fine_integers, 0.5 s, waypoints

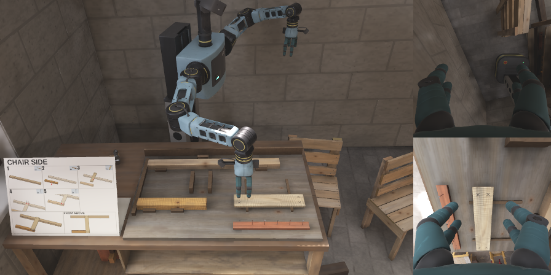R 423 -596 126, -1 2 -100, -32 95 2, 80, tips 19 -48 131, 19 48 131, -19 48 131, -19 -48 131. L 390 434 214, 0 0 -100, 0 -100 0, 112, tips 19 66 131, 19 -66 131, -19 -66 131, -19 66 131. Base. Camera 688 -1494 1083, -32 72 -61, 93 36 -6
42328,-59636,12569,5132,-30887,-339,7977,1860,-4811,13078,1857,4786,13116,-1857,4814,13110,-1857,-4776,13089,38975,43402,21438,-31411,-3,35,11170,1856,6611,13104,1857,-6611,13103,-1857,-6610,13103,-1857,6615,13101,0,0,0

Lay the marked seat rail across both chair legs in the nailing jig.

43776,-58606,12732,5144,-30946,-233,8052,1860,-4827,13043,1857,4800,13118,-1857,4900,13104,-1857,-4812,13085,38914,43387,21472,-31418,-1,15,11170,1856,6611,13104,1857,-6611,13103,-1857,-6610,13103,-1857,6615,13100,-1,1,0
